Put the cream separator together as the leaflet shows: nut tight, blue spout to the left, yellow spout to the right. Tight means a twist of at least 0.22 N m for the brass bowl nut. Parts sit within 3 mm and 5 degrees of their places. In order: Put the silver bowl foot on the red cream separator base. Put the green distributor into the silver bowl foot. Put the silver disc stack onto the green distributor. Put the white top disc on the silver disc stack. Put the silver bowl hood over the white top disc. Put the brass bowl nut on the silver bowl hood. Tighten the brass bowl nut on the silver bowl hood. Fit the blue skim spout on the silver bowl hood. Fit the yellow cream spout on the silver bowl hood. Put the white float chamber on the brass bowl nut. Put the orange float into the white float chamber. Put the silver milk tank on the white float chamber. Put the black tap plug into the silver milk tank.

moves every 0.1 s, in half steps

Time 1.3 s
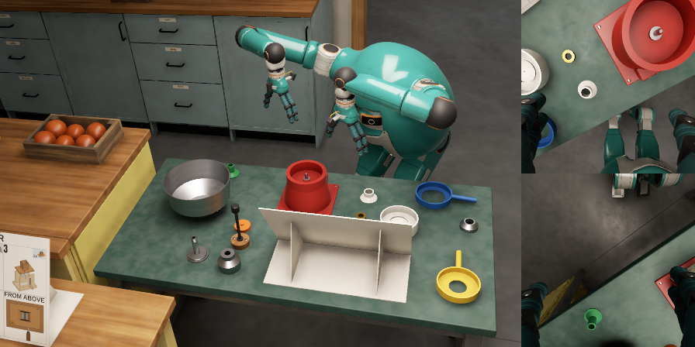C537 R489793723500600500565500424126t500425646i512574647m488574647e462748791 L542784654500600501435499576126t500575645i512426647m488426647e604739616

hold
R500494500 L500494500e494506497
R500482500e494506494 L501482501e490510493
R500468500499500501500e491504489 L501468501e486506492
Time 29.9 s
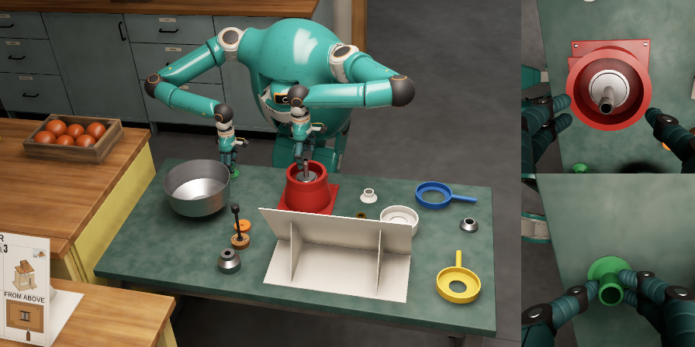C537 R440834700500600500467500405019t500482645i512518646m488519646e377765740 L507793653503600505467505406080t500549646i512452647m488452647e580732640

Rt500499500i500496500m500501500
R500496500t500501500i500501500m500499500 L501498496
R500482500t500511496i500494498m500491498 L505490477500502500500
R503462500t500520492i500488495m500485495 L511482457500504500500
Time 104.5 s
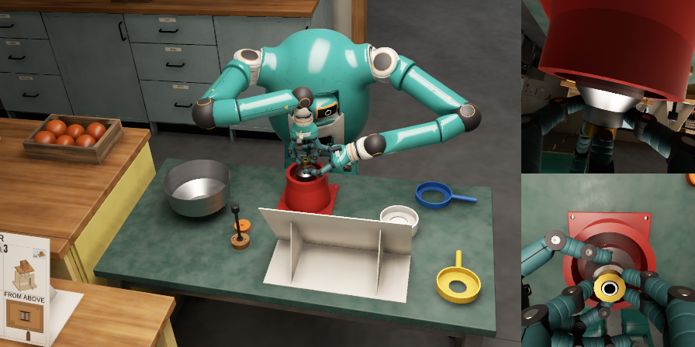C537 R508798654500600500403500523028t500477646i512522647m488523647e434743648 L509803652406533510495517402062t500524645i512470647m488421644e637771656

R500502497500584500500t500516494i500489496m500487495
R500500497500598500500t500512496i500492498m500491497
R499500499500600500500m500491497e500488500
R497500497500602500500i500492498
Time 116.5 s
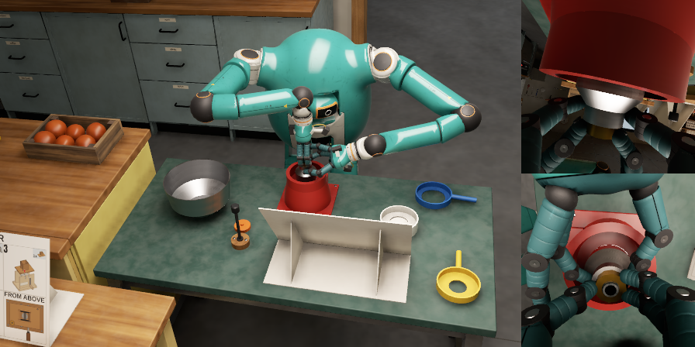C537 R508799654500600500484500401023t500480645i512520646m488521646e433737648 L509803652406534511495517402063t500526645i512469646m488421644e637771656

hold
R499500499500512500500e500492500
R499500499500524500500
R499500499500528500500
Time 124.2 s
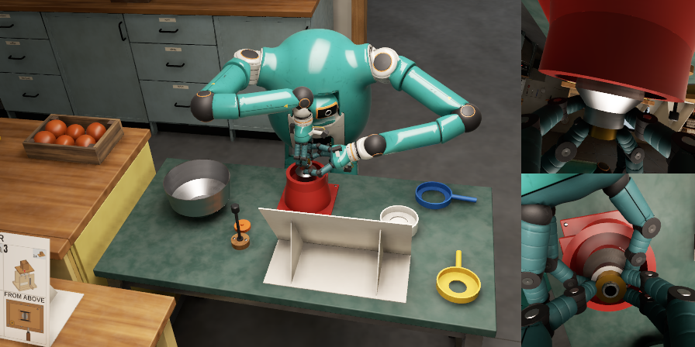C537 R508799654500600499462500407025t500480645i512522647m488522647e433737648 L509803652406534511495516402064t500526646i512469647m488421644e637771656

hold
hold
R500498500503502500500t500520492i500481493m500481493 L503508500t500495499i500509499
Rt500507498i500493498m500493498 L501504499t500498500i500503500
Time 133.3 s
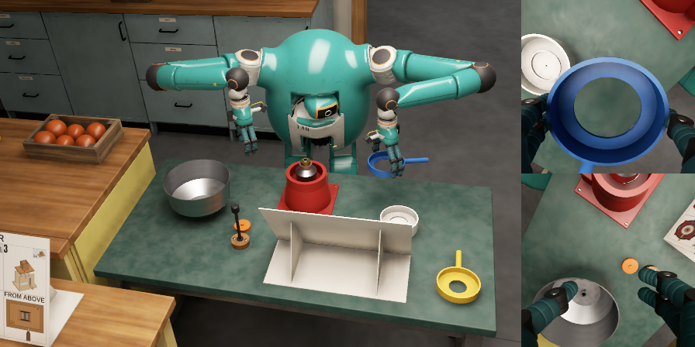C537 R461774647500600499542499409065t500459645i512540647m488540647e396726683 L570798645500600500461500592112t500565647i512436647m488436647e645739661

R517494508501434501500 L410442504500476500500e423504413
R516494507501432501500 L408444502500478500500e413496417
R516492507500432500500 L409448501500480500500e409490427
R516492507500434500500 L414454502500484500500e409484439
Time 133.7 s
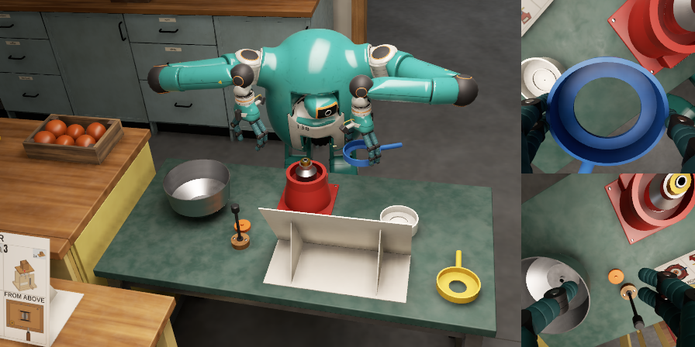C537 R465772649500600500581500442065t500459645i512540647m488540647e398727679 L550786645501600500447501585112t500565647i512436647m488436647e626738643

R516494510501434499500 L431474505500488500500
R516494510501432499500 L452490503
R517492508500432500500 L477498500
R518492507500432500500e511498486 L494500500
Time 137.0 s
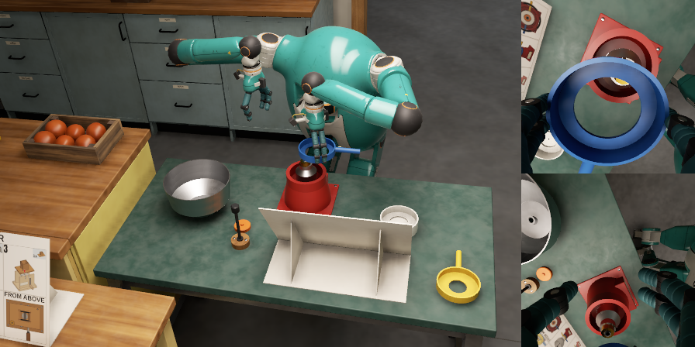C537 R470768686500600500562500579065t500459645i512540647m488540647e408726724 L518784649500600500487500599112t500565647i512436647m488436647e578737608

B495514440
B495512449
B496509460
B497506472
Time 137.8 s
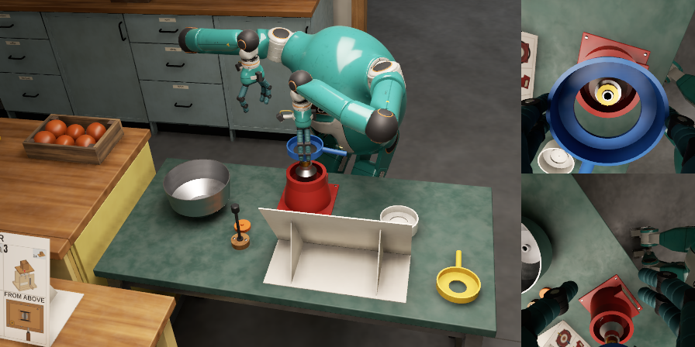C537 R468768699500600500575500566065t500459645i512540647m488540647e415726748 L508784654500600500505500600112t500565647i512436647m488436647e560737602

hold
L500514500
L497528500501498499500
L497534500
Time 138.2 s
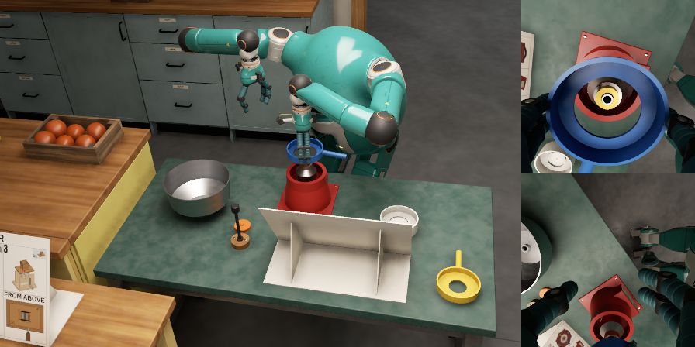C537 R468768699500600500575500566065t500459645i512540647m488540647e415726748 L508788654501600500504500600112t500565647i512436647m488436647e560739602

L499532499501498499500
L500534500
L500536500
L500538500
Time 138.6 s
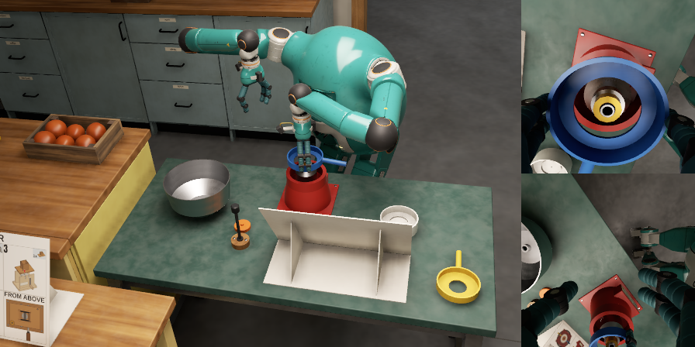C537 R469768699500600500575500566065t500459645i512540647m488540647e415726748 L508794653501600501504499600112t500565647i512436647m488436647e560744602

L500540500
L500540500
L501538501
L501530501
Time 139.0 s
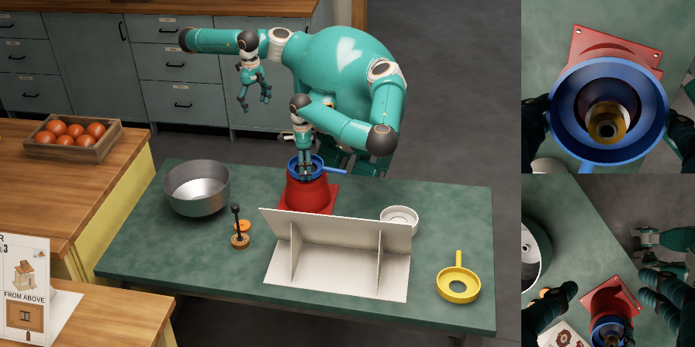C537 R468768699500600500575500566065t500459645i512540647m488540647e415726748 L508804654501600501504499600112t500565647i512436647m488436647e561749602

L500524500
hold
L500504500
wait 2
L500502500t500485502i500512502m500513502
L500500500t500499500i500500501m500500501
Lt500501500i500498500m500498500
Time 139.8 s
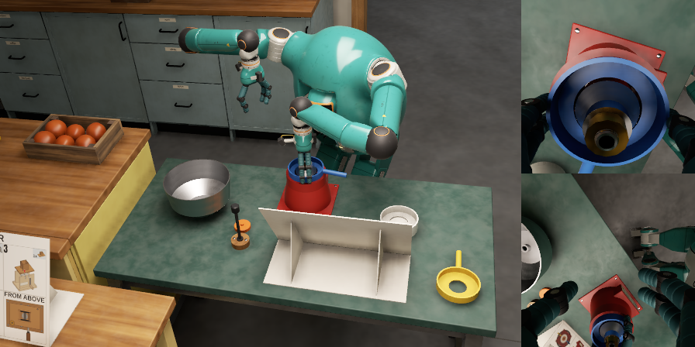C537 R468768699500600500575500566065t500459645i512540647m488540647e415726748 L508806654501600501504499600115t500567646i512434647m488434647e561751602

L501496499t500502500i500497500m500497500
L501480499t500504500i500497500m500497500
L501460499t500504501i500493500m500494500
L501446496t500506500m500494500
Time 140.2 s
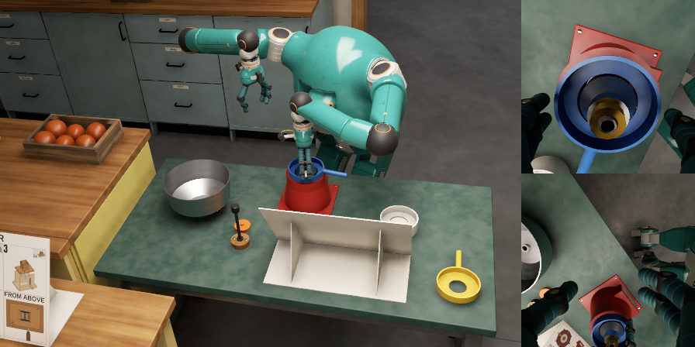C537 R468768699500600500575500566065t500459645i512540647m488540647e415726748 L508800653501600501504499600126t500571646i512428647m488429647e561748601

L508438489
L529450467500494500500e552458492
L552468444500488500500
L563488430500486500500
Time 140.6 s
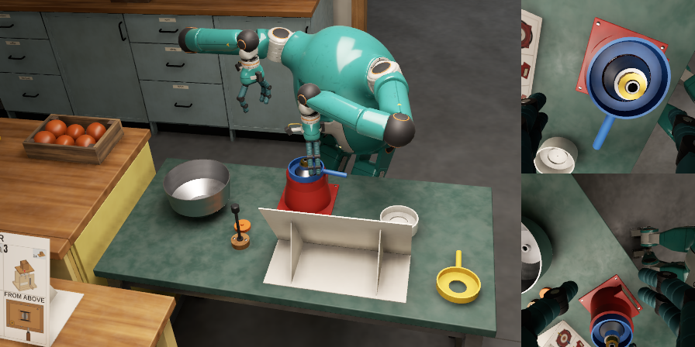C537 R468768699500600500575500566065t500459645i512540647m488540647e415726748 L516791644500600501498499600126t500575646i512426647m488426647e572740600

L570502426501484499500
L570506423500480500500
L570508423500478500500
L570510423499478499500
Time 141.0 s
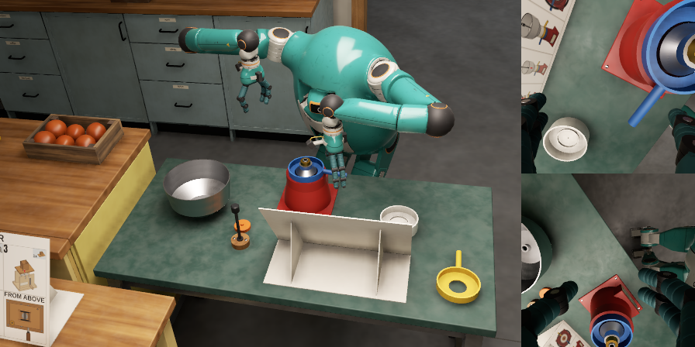C537 R469768699500600500575500566065t500459645i512540647m488540647e415726748 L531792628500600501483499599126t500575646i512426647m488426647e599736603

L571510421499476499500
L573510423500474500500
L571508424500474500500
L570508423499474499500
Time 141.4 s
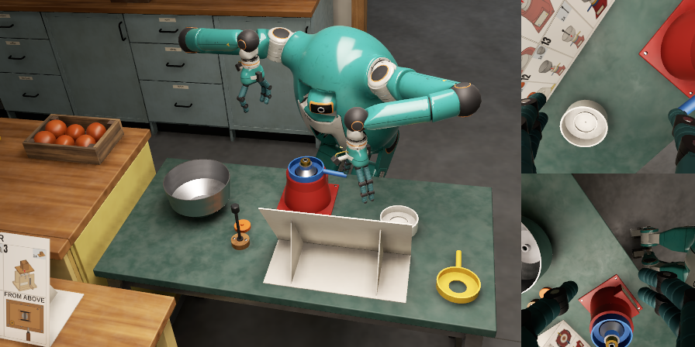C537 R469768699500600500575500566065t500459645i512540647m488540647e415726748 L547794611500600501464499593126t500575646i512426647m488426647e619728614

L570510423499472499500
L571510424499472499500
L571508424499472499500
L571508424500470500500
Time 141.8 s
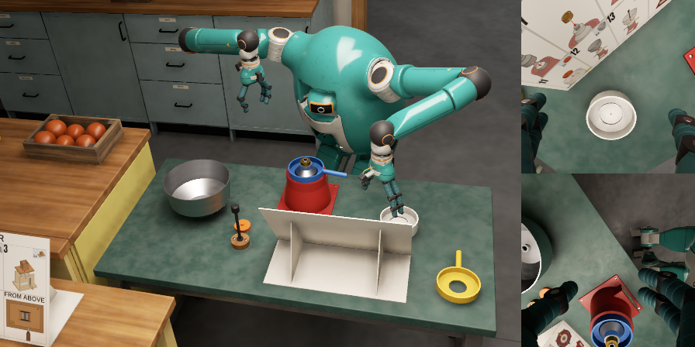C537 R468768699500600500575500566065t500459645i512540647m488540647e415726748 L562796594500600501445499583126t500575646i512426647m488426647e627721622

L570508423499470501500
L570510423497472500500e511498511
L570510423499472499500
L570508423499472499500
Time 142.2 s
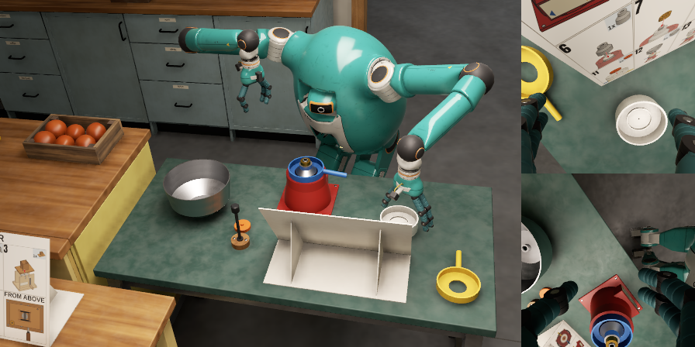C537 R469768699500600500575500566065t500459645i512540647m488540647e415726748 L578798576500600501428499569126t500575646i512426647m488426647e630719625

L571510424499472499500
L570510426499474499500
L569510424499476499500
L571512424499476499500
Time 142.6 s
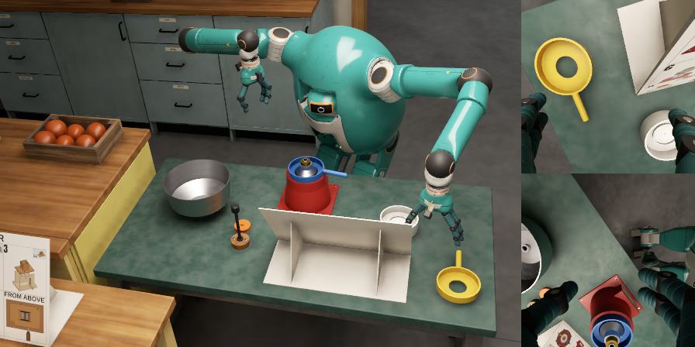C537 R468768699500600500575500566065t500459645i512540647m488540647e415726748 L593800559500600501415499553126t500575646i512426647m488426647e629722623

L569518427499476499500
L562536434499478499500
L552556441499480499500
L539576457499484499500
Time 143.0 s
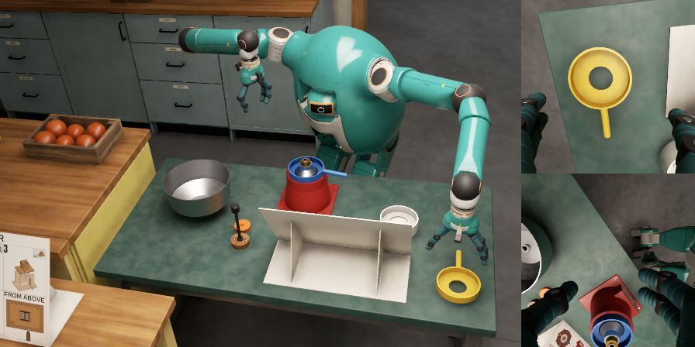C537 R468768699500600500575500566065t500459645i512540647m488540647e415726748 L606810546500600501408500539126t500575646i512426647m488426647e623730616

L522586474499486499500
L511574489499490499500
L506552497497494500500
L503526500
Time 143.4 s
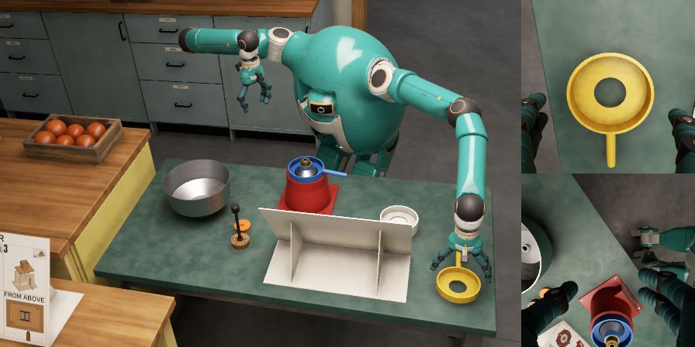C537 R468768699500600500575500566065t500459645i512540647m488540647e415726748 L609823543500600500406500533126t500575646i512426647m488426647e620739612

L500508500
L499500499500500500500
hold
hold
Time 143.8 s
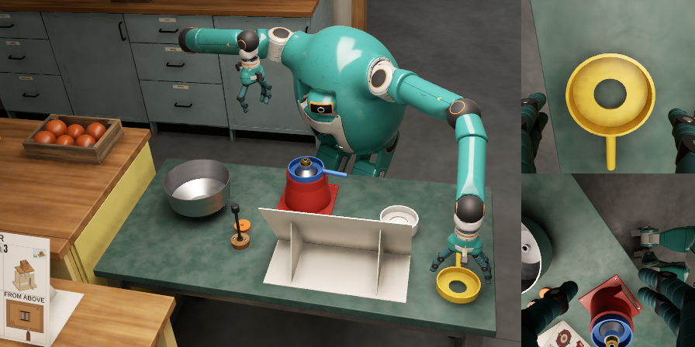C537 R468768699500600500575500566065t500459645i512540647m488540647e415726748 L609824543500600500406500533126t500575646i512426647m488426647e620739612

L496516499
L491532497t500496501i500503501m500503501
L494538497t500499500i500501500m500501500
L499538499t500496501i500503501m500503501
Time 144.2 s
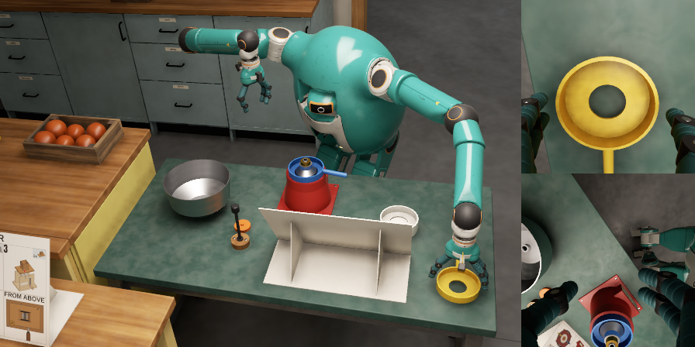C537 R468768699500600500575500566065t500459645i512540647m488540647e415726748 L607831542500600500405500533126t500573646i512428647m488428647e618743610

L500532500t500493502i500506502m500506502
L499526501t500490503i500507502m500508502
L500514500t500501500i500499500m500499500
L500504500t500506497i500496498m500496498
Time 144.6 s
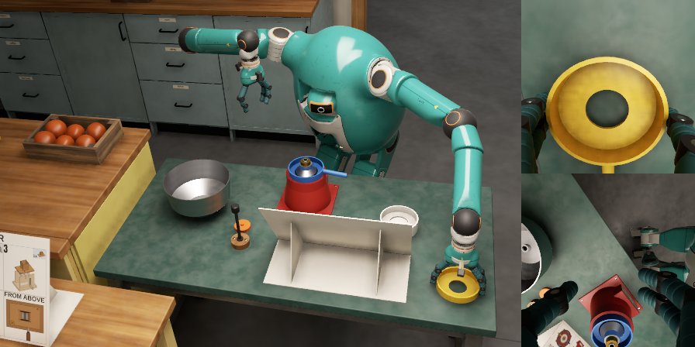C537 R468768699500600500575500566065t500459645i512540647m488540647e415726748 L607835542500600500405500533121t500568648i512431648m488431648e617746610

Lt500508497i500495498m500494498
Lt500504498m500497498
Lt500497499i500502499m500502499
Lt500487500i500511500m500511500
Lt500487500i500512500m500512500
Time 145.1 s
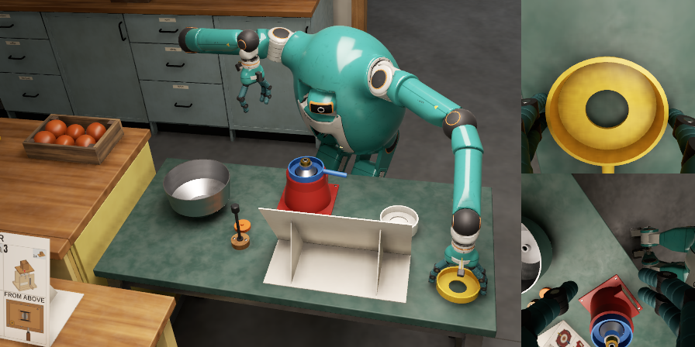C537 R468768699500600500575500566065t500459645i512540647m488540647e415726748 L607835542500600500406500533120t500569646i512432647m488431647e617746610

Lt500493500i500504500m500505500
Lt500492503i500506502m500505502
Lt500479505i500515504m500514504
Lt500471504i500523505m500522505
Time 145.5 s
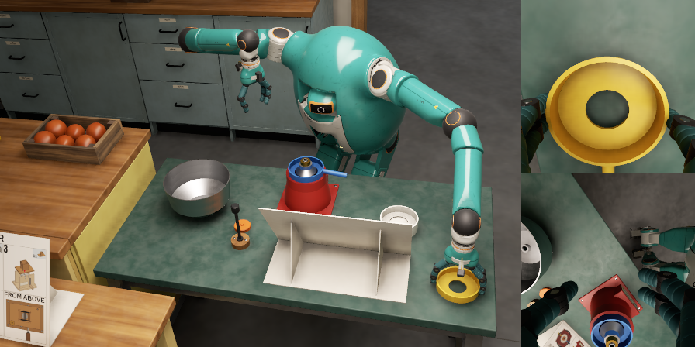C537 R468768699500600500575500566065t500459645i512540647m488540647e415726748 L607835542500600500406500533114t500565646i512434647m488434647e617746610

Lm500522504
Lt500470501i500525503m500525503
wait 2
L500482500m500524502
L499458501500498500500
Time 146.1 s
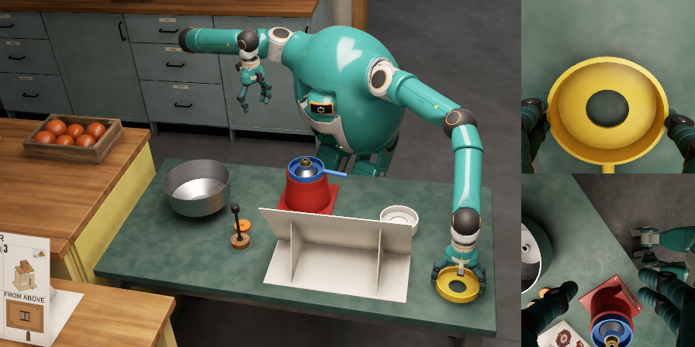C537 R468768699500600500575500566065t500459645i512540647m488540647e415726748 L607834543500600500406500533112t500565646i512435648m488435648e617745610

L497428506500492500500
L493410513500486500500
L488402524500482500500
L483404537500480500500
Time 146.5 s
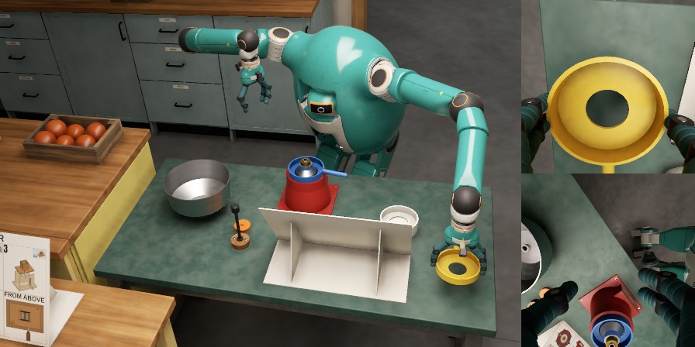C537 R468768699500600500575500566065t500459645i512540647m488540647e415726748 L606816546500600500403500524112t500565646i512435648m488435647e623734614

L477412553500478500500
L470422565501478501500
L464436574501476501500
L461448582501474501500e530458549
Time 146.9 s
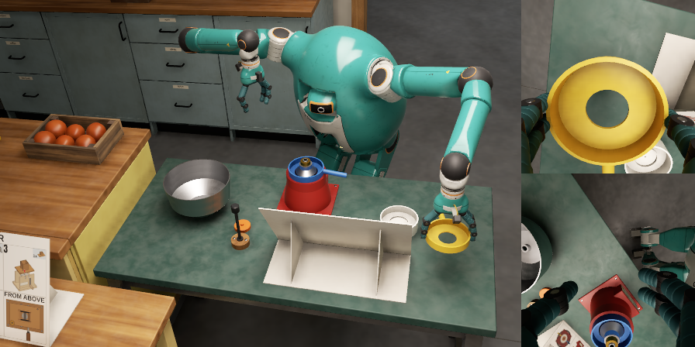C537 R469768699500600500575500566065t500459645i512540647m488540647e415726748 L599799559500600499400500507112t500565646i512435647m488435647e630720625

L457460590503472500500
L454470592501470501500
L453478594501470501500
L451482595501468501500
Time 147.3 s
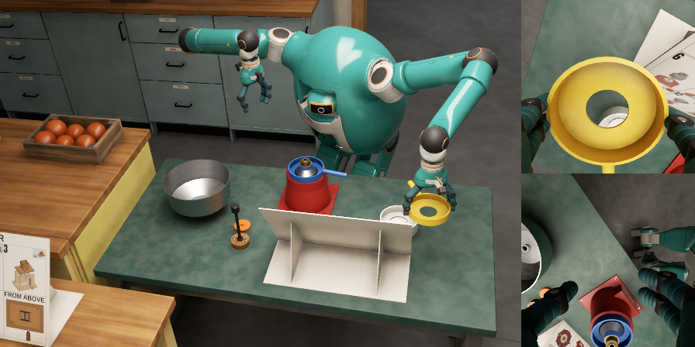C537 R469768699500600500575500566065t500459645i512540647m488540647e415726747 L590792580500600499401500485112t500565646i512435647m488435647e635712635

L449482592501468501500
L443482590501468501500
L437484587501468501500e503494508
L434484584501466501500
